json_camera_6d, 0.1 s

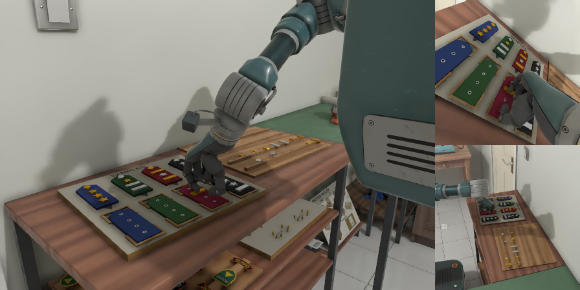R -25 102 673, 8 97 21, -68 -10 73, 19, tips 17 23 106, 16 71 110, 6 43 74, -10 40 66, -22 39 60. Base. Camera 1175, -1 -95 -30
{"arm": {"position": [-0.025, 0.102, 0.673], "rotation": [-0.728, 0.201, -0.655, -0.680, -0.096, 0.727], "gripper": 0.019, "thumb": [0.017, 0.023, 0.106], "index": [0.016, 0.071, 0.110], "middle": [0.006, 0.043, 0.074], "ring": [-0.010, 0.040, 0.066], "little": [-0.022, 0.039, 0.060]}, "base": [0.000, 0.000, 0.000]}

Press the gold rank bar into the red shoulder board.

{"arm": {"position": [-0.025, 0.097, 0.673], "rotation": [-0.727, 0.208, -0.654, -0.679, -0.078, 0.730], "gripper": 0.025, "thumb": [0.017, 0.023, 0.106], "index": [0.015, 0.082, 0.113], "middle": [0.006, 0.044, 0.074], "ring": [-0.010, 0.041, 0.065], "little": [-0.021, 0.039, 0.060]}, "base": [0.000, 0.000, 0.000]}
